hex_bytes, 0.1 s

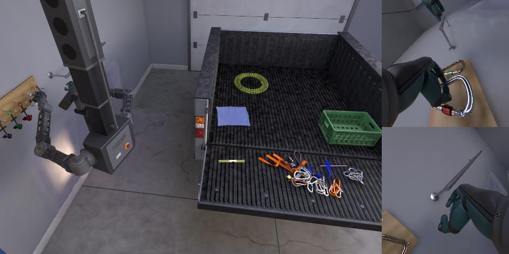R -1099 1052 1821, -99 13 -4, -7 -18 98, 13, tips 17 27 106, 17 67 108, 7 43 74, -10 40 66. L -1245 1013 1608, -96 4 27, -25 27 -93, 5, tips 17 -32 107, 19 -58 108, 6 -44 63, -10 -43 55. Base. Camera 1517, -1 64 77, 100 1 0

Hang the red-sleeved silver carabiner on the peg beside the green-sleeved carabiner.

800800800800800800DCE800800800800800800800800800800800800800800800800800800D5F7FF7F281E8008008008007F380D8007F3800800800800
